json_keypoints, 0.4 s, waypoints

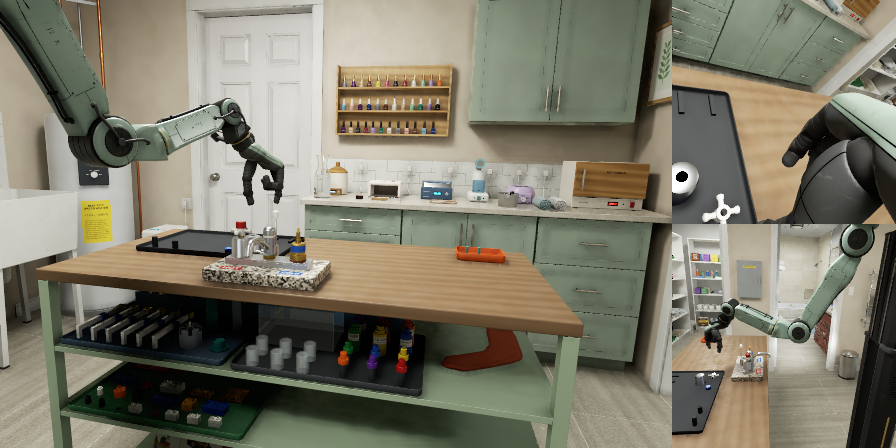R 703 -145 998, 0 0 -100, 83 -55 0, 40, tips 19 15 149, 20 97 150, 8 53 89, -13 48 79. Base. Camera -402 -769 1143, 93 34 -17, 34 -94 2
{"arm": {"points": [703.0, -144.6, 1118.2, 677.9, -127.7, 998.2, 728.3, -161.3, 998.2], "thumb": [19.4, 15.1, 148.5], "index": [19.6, 96.7, 149.8], "middle": [7.9, 52.6, 89.1], "ring": [-13.4, 48.1, 79.4]}, "base": [0.0, 0.0, 0.000]}

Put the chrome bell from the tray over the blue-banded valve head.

{"arm": {"points": [759.4, -78.7, 1047.8, 730.2, -73.2, 927.7, 789.8, -83.2, 927.9], "thumb": [19.4, 15.3, 148.0], "middle": [7.9, 52.8, 88.4], "ring": [-13.4, 48.1, 79.5]}}
